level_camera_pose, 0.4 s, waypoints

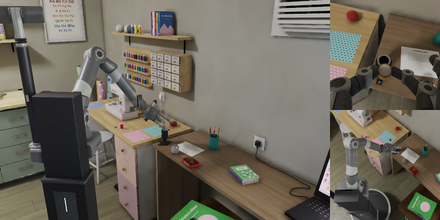R -44 714 1835, 50 72 48, 72 -3 -69, 21, tips 0 -24 175, 30 95 176, 0 21 177, -30 95 177. Base. Camera 902, 0 32 95, 100 1 0
R489679709550572548572497431021t500500500i500500500m500500500r500500500 B500500500

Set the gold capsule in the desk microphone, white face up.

R492680713550572548572497431006t500522491m500467484
